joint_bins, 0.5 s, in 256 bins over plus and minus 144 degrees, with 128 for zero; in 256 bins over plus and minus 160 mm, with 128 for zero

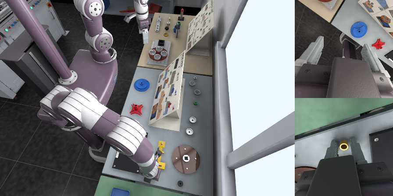R joints 18 58 28 87 -2 6 81, 410 -301 813, 1 -1 -100, -99 12 -1, 33. L joints 52 2 14 129 1 36 -25, 228 399 1122, 1 0 -100, 45 -89 0, 94. Torso joints 818. Base. Camera 448 -421 1737, -14 53 -84, 98 21 -3

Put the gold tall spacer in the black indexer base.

128 127 128 128 128 128 128 90 128 128 128 128 128 128 128 255 128 128 128 128
